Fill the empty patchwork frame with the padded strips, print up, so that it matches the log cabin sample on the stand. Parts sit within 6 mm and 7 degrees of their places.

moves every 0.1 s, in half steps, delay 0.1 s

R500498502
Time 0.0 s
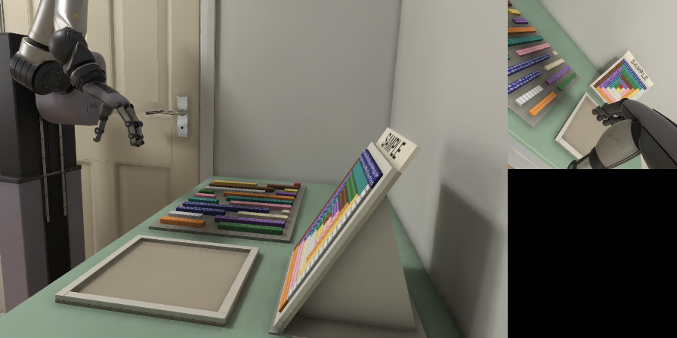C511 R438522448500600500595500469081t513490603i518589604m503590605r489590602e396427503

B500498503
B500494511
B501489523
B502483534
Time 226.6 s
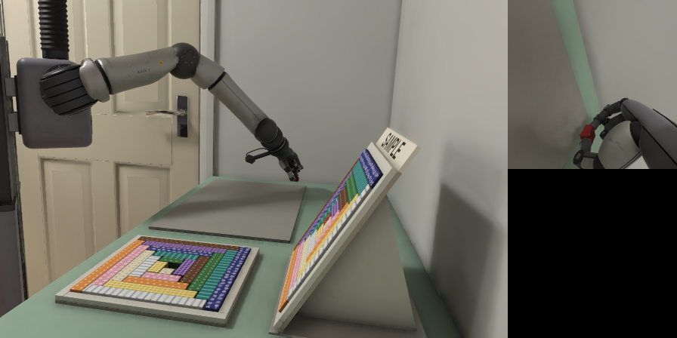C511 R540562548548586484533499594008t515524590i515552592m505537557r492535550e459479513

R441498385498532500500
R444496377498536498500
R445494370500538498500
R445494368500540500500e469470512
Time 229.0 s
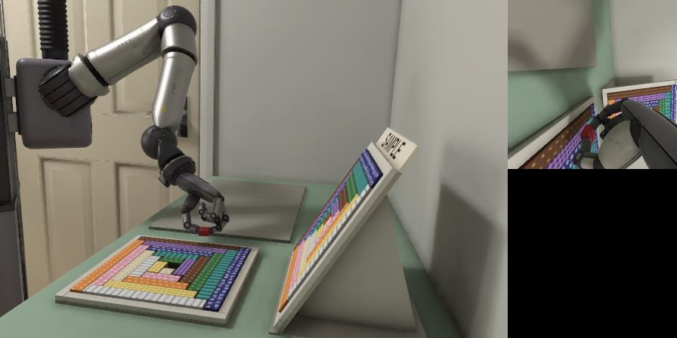C511 R483562422500587450600500500008t515524590i515552592m505537556r492535550e460462486

R450504388498532500500
R459510411498526500500
R471514437498518500500
R481514464498512500500
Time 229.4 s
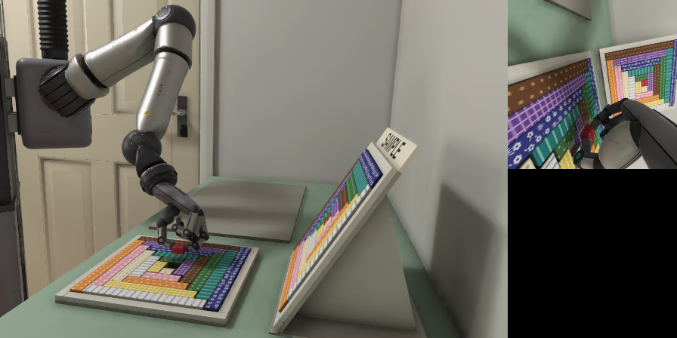C511 R475563405491587451598500483008t515524590i515552592m505537556r492535550e461464473

R492508483
R495504495
hold
hold
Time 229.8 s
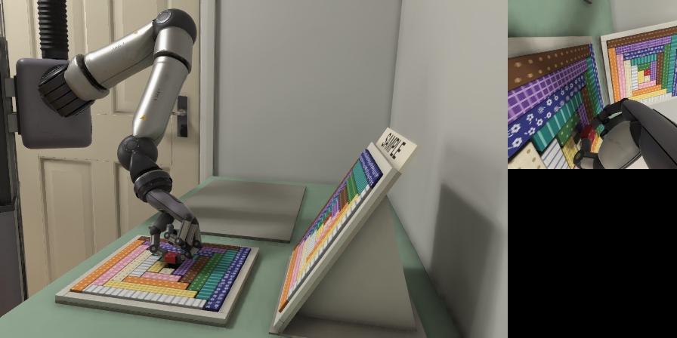C511 R474565402489586451598500479008t515524590i515552592m505537556r492535550e462467470

hold
hold
hold
R500498502
R501498504
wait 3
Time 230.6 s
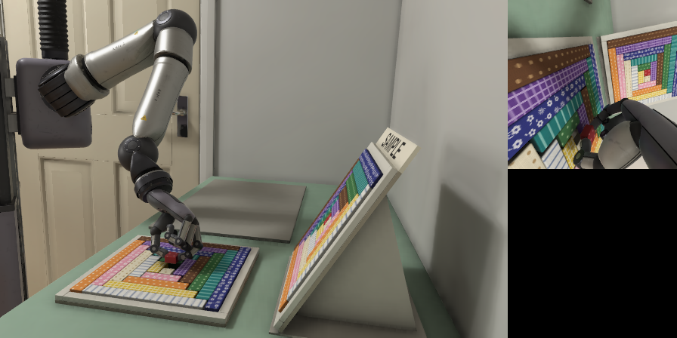C511 R474565402489586451598500479008t515524590i515552592m505537556r492535550e462467470

hold
R498504502
R499508504
R499514504
R498514502
R498510502
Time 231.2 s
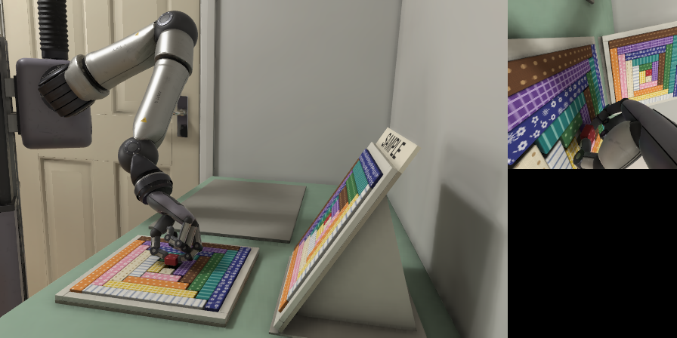C511 R474566402489586451598500479008t515524590i515552592m505537556r492535550e463468470

R498506500t501501500m500500499r500500499
Rt500501500i500499500m500500499r500500499
Rt500499500i500501500m500500501r500500501
Rt500497500i500502500m500500501r500500501
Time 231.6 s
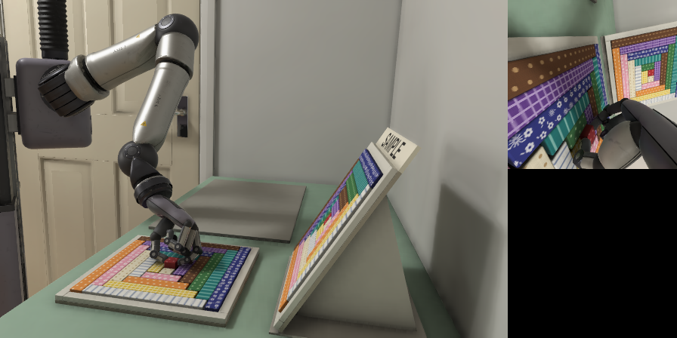C511 R474567402490586451598500479008t515524590i515552592m506537556r492535550e464469469

Rt500496500i500504500
Rt499495501i499505500
Ri499505501
Rt500496500i500505501
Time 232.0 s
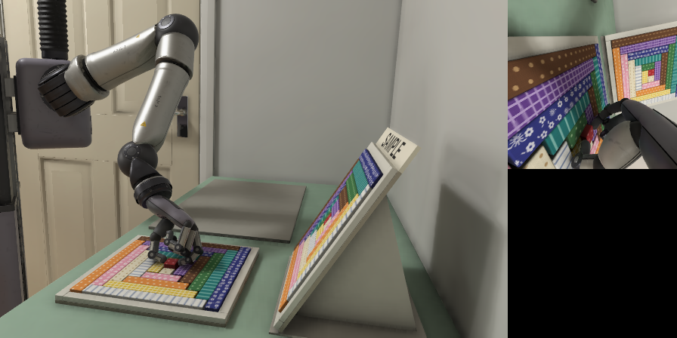C511 R474568402490586451598500479012t515521590i515555591m505537557r492535551e464469469

Rt500497500
Ri500504501
Rt500500501i500503502
Rt500501500
hold
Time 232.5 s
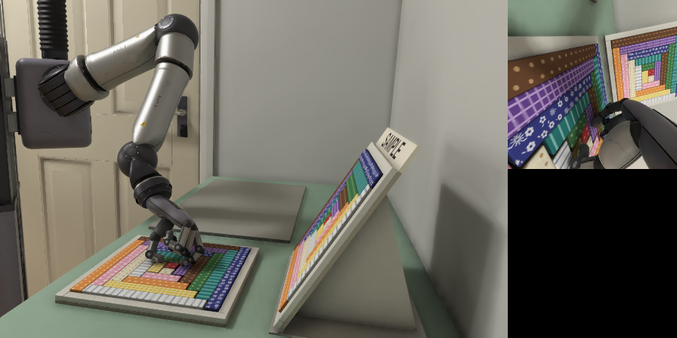C511 R473568402490586451598500479017t514518590i515558591m505537557r492535551e464469469

hold
R500486502t500502500i499503502
R500470502t500497500i499509502m500500501r500500501
R501440504t499490502i498517501m500500503r500499503
R501416508i499510500m500500504r500499504
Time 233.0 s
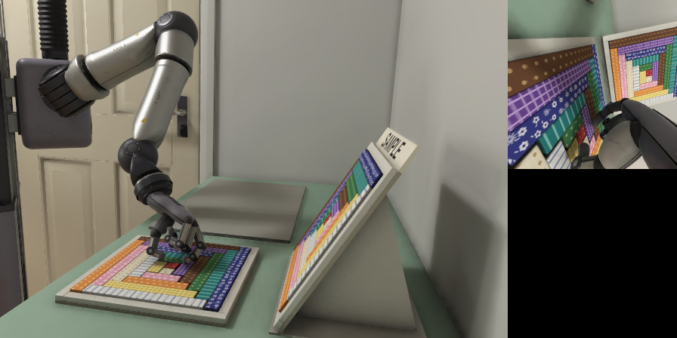C511 R474565402490586451598500479020t514517590i514564593m505537557r492535551e463468470

R505396523504500499500t499493501i499504499m500500504
R512392541508500499500t499497500r500500502
R522408568514500498500
R529432589520500497500
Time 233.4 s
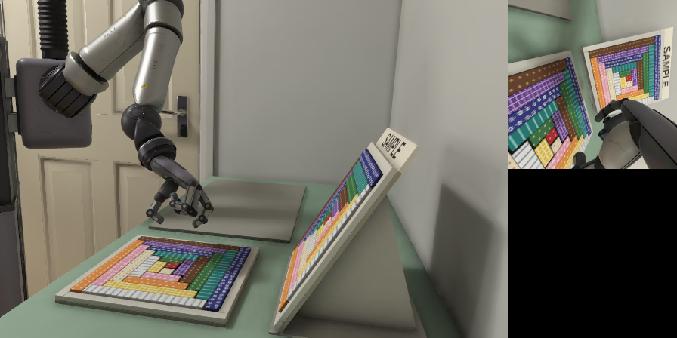C511 R475549407490588453598500479033t513509592i513571593m505536562r492534555e455454475

R535460608523500495500m500500501
R538478614525500494500
R536490612523500495500
R532496600522500497500
